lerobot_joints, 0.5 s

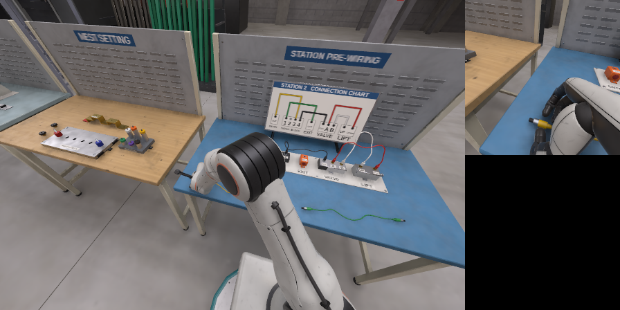R joints -53 38 111 59 -22 12, 490 535 1, 0 47 -88, 100 -1 0, 14, tips 24 41 154, 24 93 157, 9 62 105, -14 57 94, -30 56 85. Torso joints 572. Base. Camera 19 181 779, 67 18 -72, 27 -96 0
{"j1.pos": -53.2, "j2.pos": 38.2, "j3.pos": 110.9, "j4.pos": 58.7, "j5.pos": -22.3, "j6.pos": 11.6, "grip.pos": 11, "thumb_x.pos": 24.0, "thumb_y.pos": 41.3, "thumb_z.pos": 154.2, "index_x.pos": 24.2, "index_y.pos": 92.6, "index_z.pos": 156.9, "middle_x.pos": 8.9, "middle_y.pos": 61.6, "middle_z.pos": 105.1, "ring_x.pos": -14.1, "ring_y.pos": 57.3, "ring_z.pos": 93.9, "little_x.pos": -30.1, "little_y.pos": 55.9, "little_z.pos": 84.9, "t1.pos": 572.1, "forward.pos": 0.0, "left.pos": 0.0, "turn_left.pos": 0.0}

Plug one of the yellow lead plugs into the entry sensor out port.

{"j1.pos": -53.2, "j2.pos": 38.8, "j3.pos": 110.9, "j4.pos": 57.1, "j5.pos": -22.9, "j6.pos": 13.7, "grip.pos": 6, "thumb_x.pos": 24.0, "thumb_y.pos": 45.3, "thumb_z.pos": 154.2, "index_x.pos": 24.4, "index_y.pos": 87.0, "index_z.pos": 156.3, "middle_x.pos": 9.2, "middle_y.pos": 61.6, "middle_z.pos": 105.0, "ring_x.pos": -14.1, "ring_y.pos": 57.5, "ring_z.pos": 94.1, "little_x.pos": -29.8, "little_y.pos": 55.9, "little_z.pos": 85.0, "t1.pos": 572.1, "forward.pos": 0.1, "left.pos": -0.2, "turn_left.pos": 0.0}
